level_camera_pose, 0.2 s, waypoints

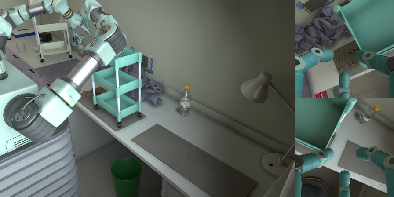R -137 413 1194, 42 82 38, 67 0 -74, 40, tips 0 -28 146, 24 14 147, -24 14 147. L -342 414 1424, 46 78 42, 67 0 -74, 40, tips 0 28 146, 24 -14 146, -24 -14 146. Base. Camera 1699, 1 51 86, 100 -2 0
R466603549542582538567500426040t500500500i500500500m500500500 L415603606546578542567500426040t500500500i500500500m500500500 B500500500

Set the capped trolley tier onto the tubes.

R466603548543582539567500426041 L415603606547577543568499426040m499500500
